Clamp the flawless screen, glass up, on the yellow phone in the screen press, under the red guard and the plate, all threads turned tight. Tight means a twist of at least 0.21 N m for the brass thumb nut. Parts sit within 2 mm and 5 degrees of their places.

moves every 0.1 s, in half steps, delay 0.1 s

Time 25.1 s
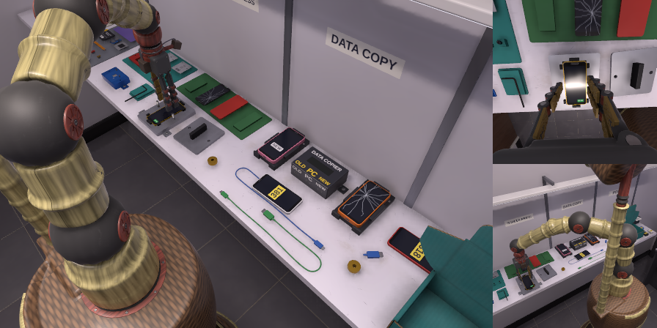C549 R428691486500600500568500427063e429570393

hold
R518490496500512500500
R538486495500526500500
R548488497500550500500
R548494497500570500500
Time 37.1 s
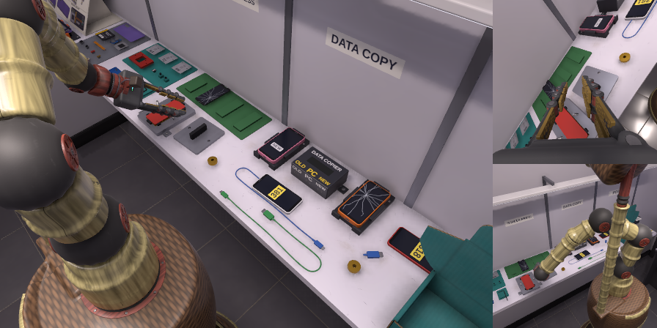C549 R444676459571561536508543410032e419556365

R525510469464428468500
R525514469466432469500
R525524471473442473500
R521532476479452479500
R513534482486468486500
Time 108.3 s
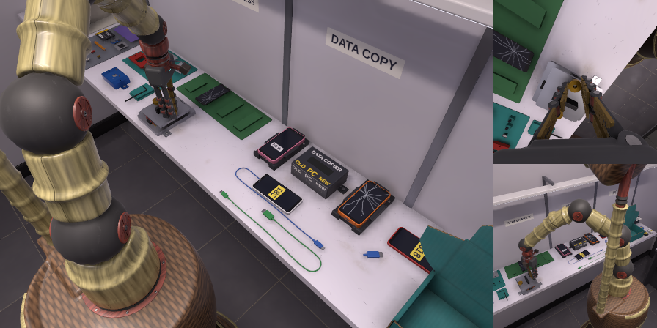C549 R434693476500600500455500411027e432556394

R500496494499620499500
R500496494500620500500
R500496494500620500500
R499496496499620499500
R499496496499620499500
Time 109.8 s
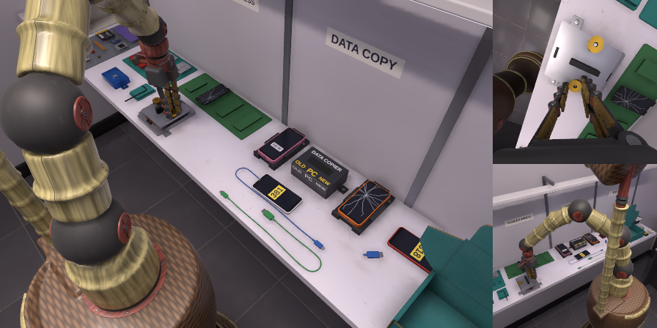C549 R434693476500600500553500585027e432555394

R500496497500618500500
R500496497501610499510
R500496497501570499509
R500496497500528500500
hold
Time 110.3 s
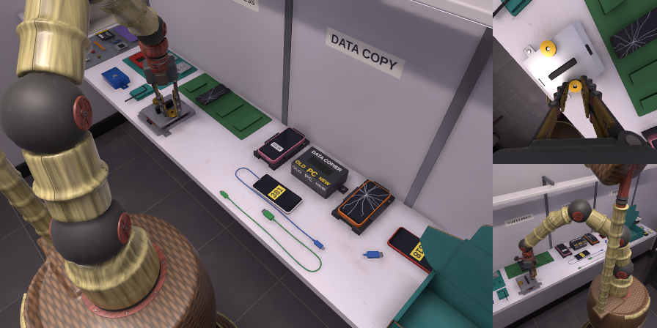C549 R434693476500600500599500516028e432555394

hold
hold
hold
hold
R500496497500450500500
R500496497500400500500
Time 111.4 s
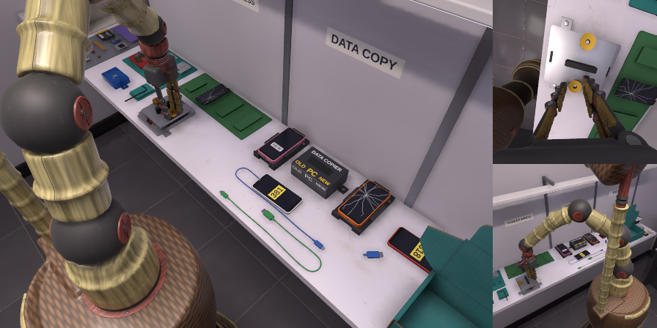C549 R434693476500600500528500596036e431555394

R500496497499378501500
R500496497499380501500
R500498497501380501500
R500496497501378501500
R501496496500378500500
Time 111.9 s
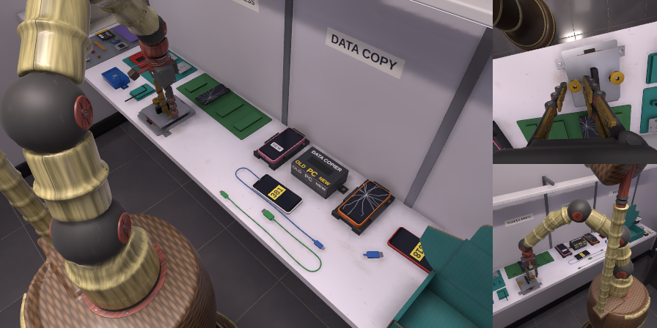C549 R434693476500600500427500568036e432555394

R500496497500378500500
R500496497500378500500
R500496497501378501500
R500496497500380503500
R500496497500380500500
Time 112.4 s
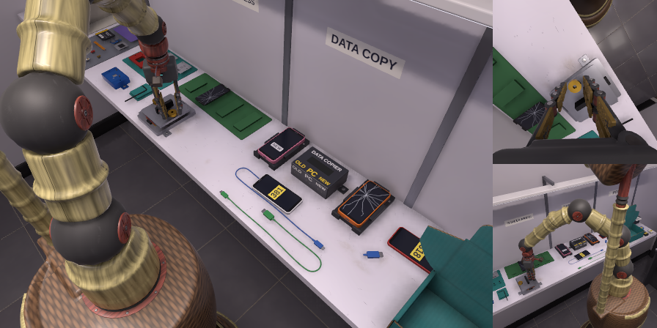C549 R434693476500600500407500464036e432555394

R501496499500378500500
R500496497500378500500
R500496497501380501500
R500496497501378501500
R500496497500378500500
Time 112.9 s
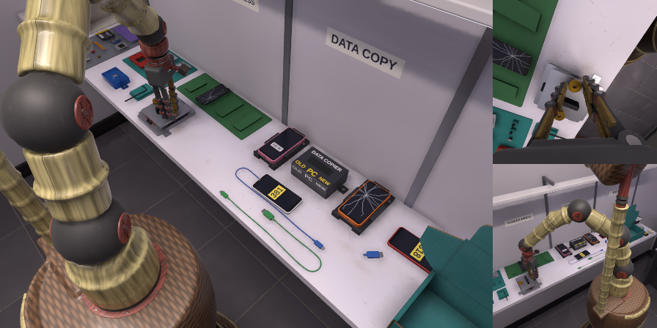C549 R434693476500600500490500401036e432555394

R500498497500378500500
R500498497501380501500
R500496497501380501500
R500494497500386500486
R499496496500426500500
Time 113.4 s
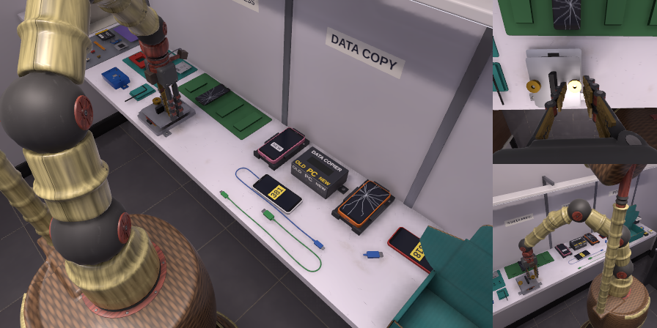C549 R434693476500600500584500446036e431555394

hold
hold
hold
hold
hold
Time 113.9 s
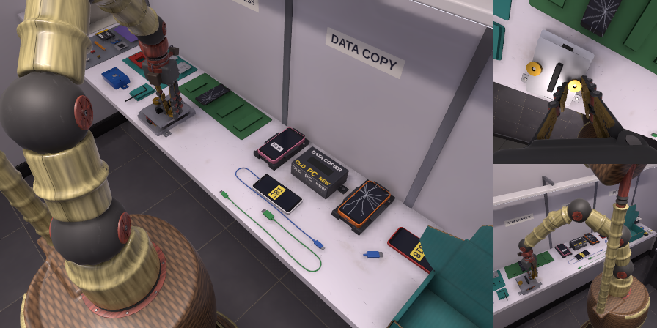C549 R434693476500600500594500466028e431555394

hold
R500496497500500500494
hold
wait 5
R500496497500548500500
R500496497500598500500
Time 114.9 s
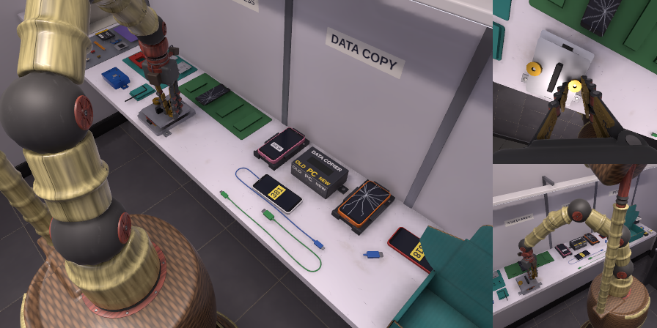C549 R434693476500600500589500454027e431555394

R500496497500620500500
R500496497500620500500
R500496497499622499500
R500496497499622499500
R501496496499622499500
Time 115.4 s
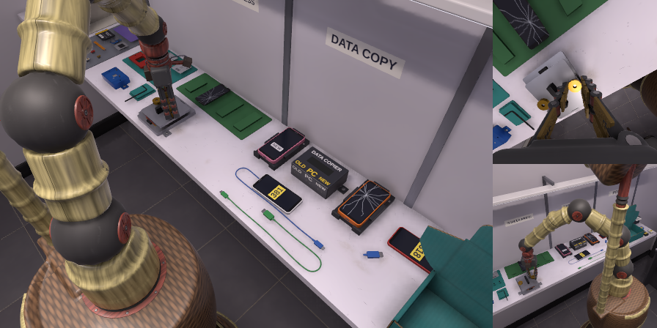C549 R434693476500600500499500400027e432555394

R501496496499620499500
R501496496499620499500
R501496496499622499500
R501496496499622499500
R501496496499622499500
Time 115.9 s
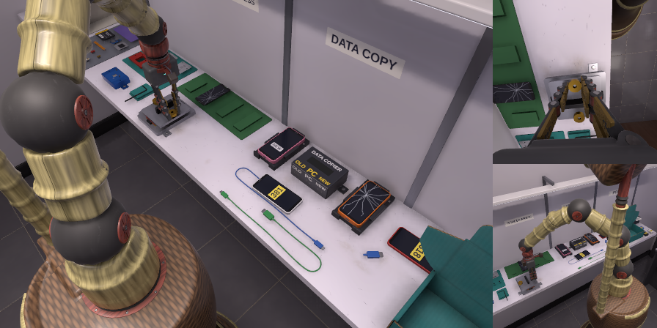C549 R434693476500600500410500456027e432555394

R500496494499620499500
R500496494499620499500
R500496494499622499500
R500496494499622499500
R500496494499622499500
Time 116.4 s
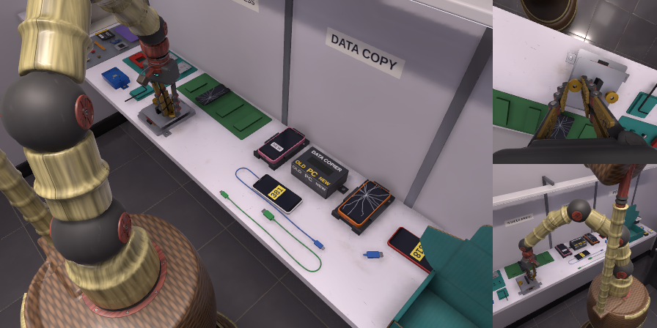C549 R434693476499600500421500561027e432555394

R499496496499622499500
R499496496499620499500
R499496496499620499500
R499496496499622499500
R499496496499622499500
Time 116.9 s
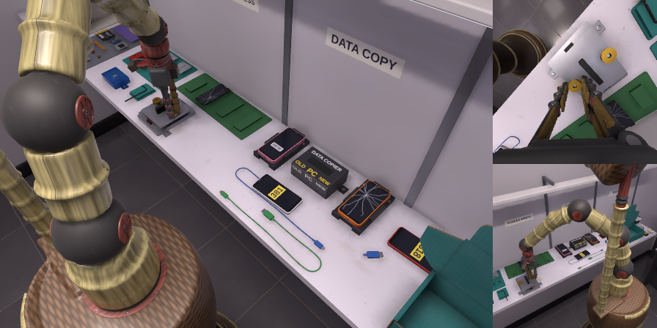C549 R434693476500600500519500598027e432555394

R499496496499622499500
R499496496499620499500
R500496497499620499500
R500496497500614500510
R500496497500574500509
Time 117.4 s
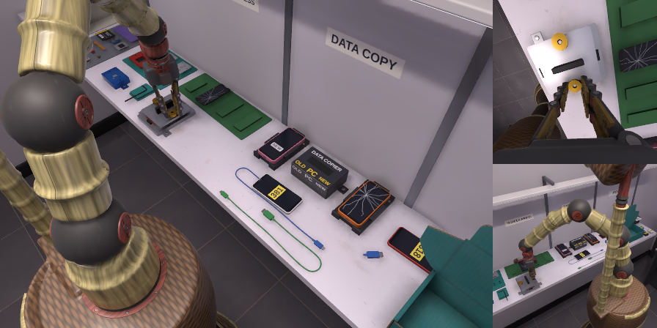C549 R434693476500600500596500529027e432555394

hold
hold
hold
R500496497500500500500
hold
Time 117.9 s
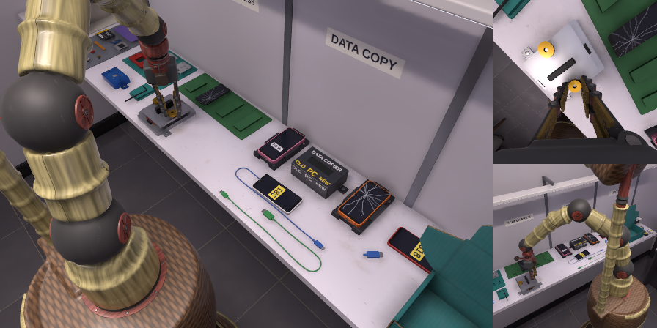C549 R434693476500600500599500517031e432555394

hold
hold
hold
R500496497500454500500
R500496497500408500500
R500496497500388500500
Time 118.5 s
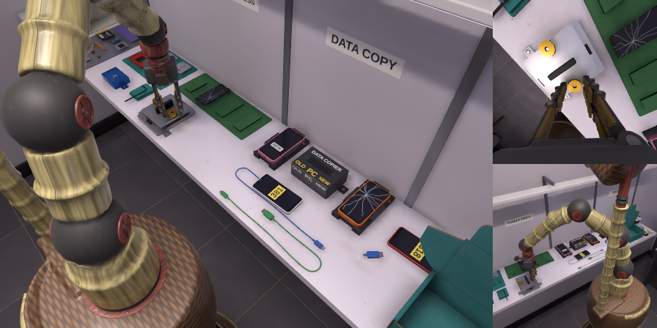C549 R434693476500600500592500538036e432555395

R500496497501386501500
R500496497501386501500
R500496497500388500500
R500496497500388500500
R500496497499386501500
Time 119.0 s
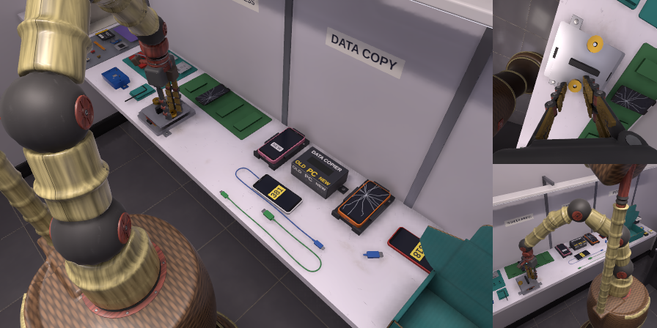C549 R434693476500600500515500599036e431555395

R500496497499386501500
R500498497501388501500
R500498497501388501500
R501496496500386500500
R500494497500386500500
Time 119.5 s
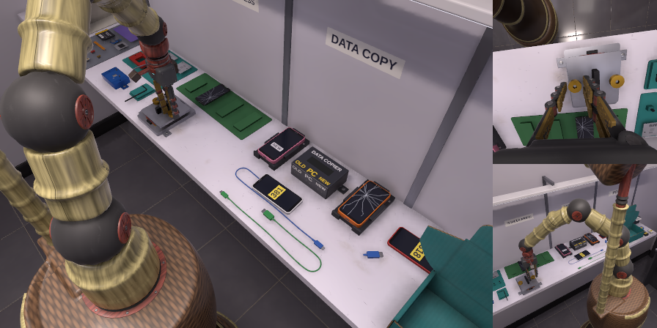C549 R434693476500600500423500563036e432555395

R500496497500388500500
R500496497501388501500
R500498497501386501500
R500496497500386500500
R500496497500386500500
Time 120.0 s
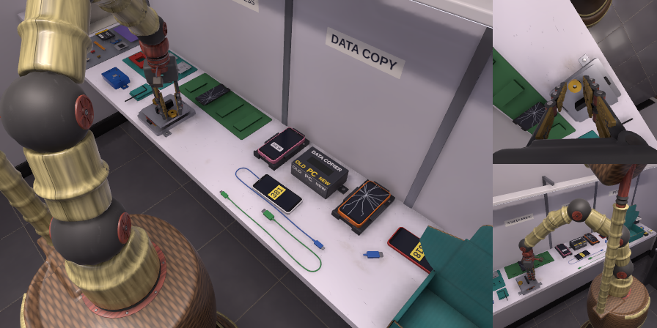C549 R434693476500600500406500465036e432555395

R500496497500388500500
R500498497500388500500
R500496497500386500500
R500496497501386501500
R500496497501388501500
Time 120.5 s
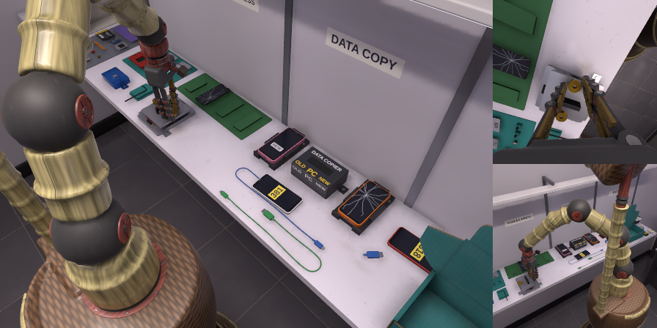C549 R434693476500600500482500402036e432555395

R500496497500388500500
R500496497500386500500
R500496497500386500500
R500496497500388500500
R500496497501394501486
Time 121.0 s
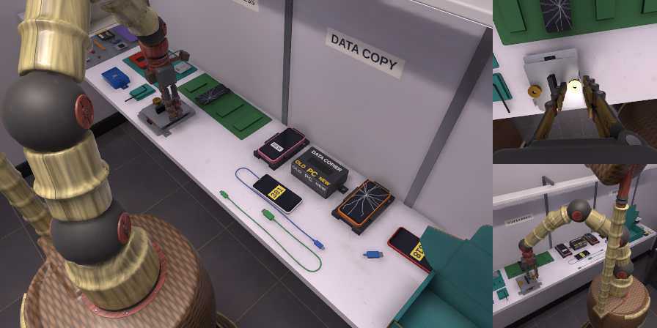C549 R434693476501600500575500434036e431555395

R500496497501432501500
hold
R500496497500496500500
hold
hold
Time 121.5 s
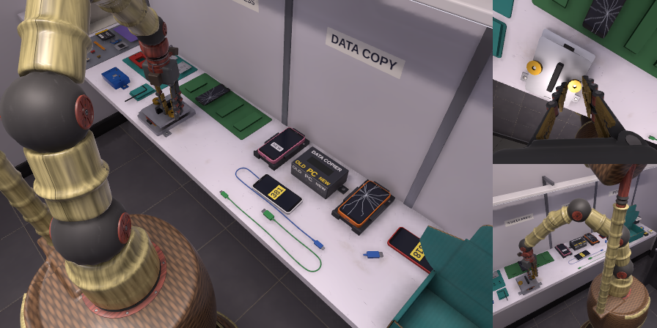C549 R434693476500600500595500470028e432555395

hold
hold
R501496496500502500493
R501496496500502500504
hold
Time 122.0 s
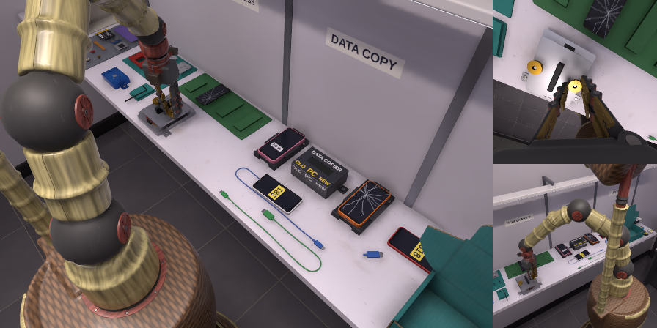C549 R434693476500600500595500469027e432555394

hold
hold
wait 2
R501496496500550500500
R501496496499598499500
R501496496499620499500
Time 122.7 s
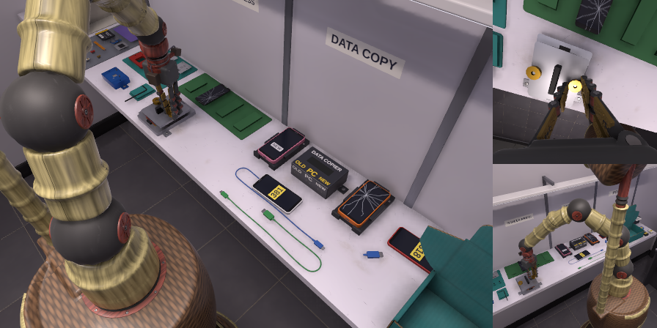C549 R434693476500600500579500439027e432555395

R501496496499624499500
R501496496499624499500
R501496496499624499500
R500496494499624499500
R500496494499624499500
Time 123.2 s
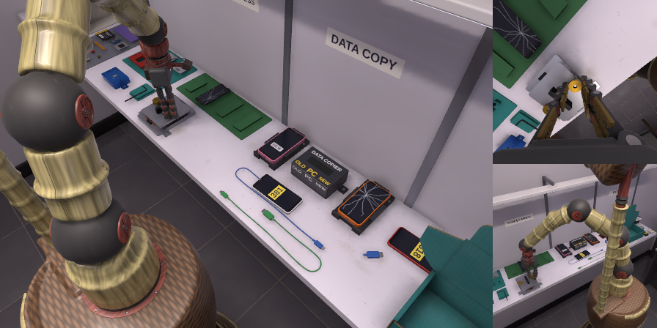C549 R434693476500600500480500402027e432555394

R500496494499624499500
R500496494499624499500
R500496494499624499500
R499496496500624500500
R499496496500624500500
